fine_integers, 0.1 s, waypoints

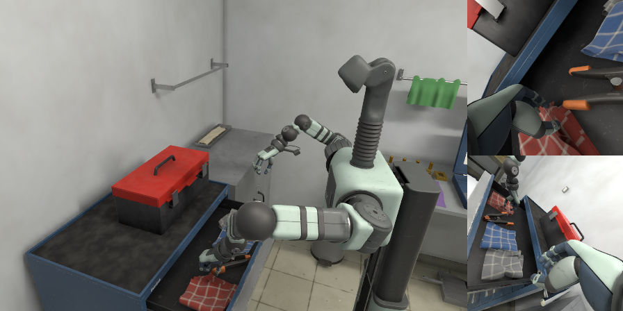R 363 -306 1076, 17 12 -98, 80 56 20, 22, tips 13 22 104, 18 57 105, 3 56 105, -11 57 103. L 496 109 898, -1 0 -100, -96 27 1, 17, tips 12 -19 105, 13 -60 105, 5 -37 62, -9 -34 55. Base. Camera 302 894 1734, 14 -89 -44, -99 -16 2
36327,-30604,107631,14035,26912,2803,2184,1274,2214,10444,1759,5669,10535,310,5649,10494,-1051,5654,10258,49598,10922,89846,18978,-24995,-115,1702,1221,-1869,10457,1274,-5978,10526,548,-3685,6177,-855,-3373,5522,0,0,0

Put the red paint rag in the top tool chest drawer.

36334,-30524,107649,14034,26912,2801,2171,1268,2226,10444,1773,5706,10460,307,5643,10497,-1095,5608,10271,49595,10982,90037,18367,-25436,-235,1950,1221,-1669,10457,1274,-6175,10526,545,-3637,6202,-858,-3372,5533,-12,74,2
